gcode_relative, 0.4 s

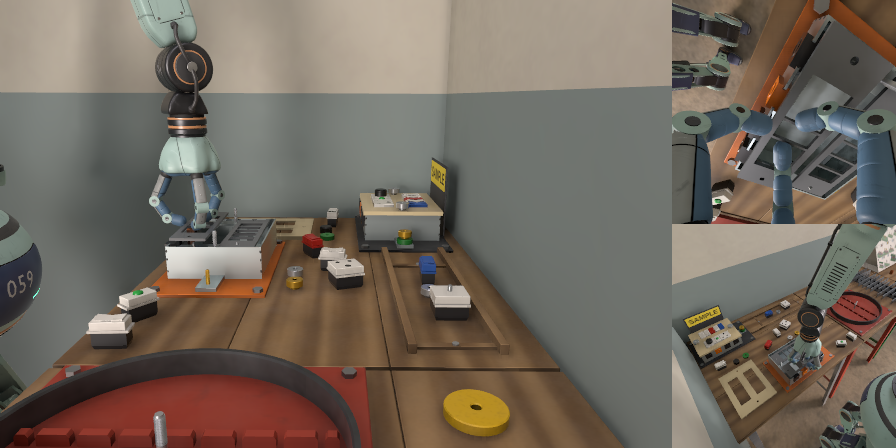R 297 114 63, 0 0 -100, 100 -9 0, 25, tips 0 -20 131, 19 9 132, -19 9 133. Base. Camera 464 -718 271, 8 97 -24, 100 -8 0

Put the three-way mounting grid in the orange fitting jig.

G91 G1 X6.9 Y-1.7 Z-6.1 A0.0 B0.0 C-1.0 S10.6
